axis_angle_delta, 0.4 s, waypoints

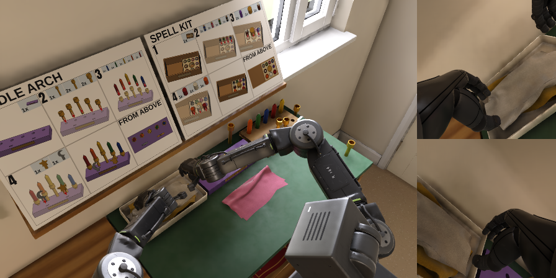R 638 -80 111, 14 -1 -99, 99 -1 14, 38, tips 12 14 104, 18 65 105, 3 65 105, -11 64 103, -23 67 92. L 614 91 112, 4 -1 -100, -100 1 -4, 37, tips 12 -15 105, 17 -64 105, 3 -65 105, -11 -65 102, -23 -66 92. Base. Camera 23 358 1091, 52 -46 -72, -66 -75 0

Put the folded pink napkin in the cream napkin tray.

right position: 0.0 -0.5 -0.1; rotation: 1.00 -0.03 -0.03 0.3; gripper: 3.8; thumb: 0.0 0.0 0.0; index: 0.0 0.0 0.0; middle: 0.0 0.0 0.0; ring: 0.0 0.0 0.0; little: 0.0 0.0 0.0
left position: 0.0 -0.5 0.0; rotation: 1.00 0.00 -0.05 0.2; gripper: 3.8; thumb: 0.0 0.0 0.0; index: 0.0 0.0 0.0; middle: 0.0 0.0 0.0; ring: 0.0 0.0 0.0; little: 0.0 0.0 0.0
base: -0.1 -8.6 -0.2
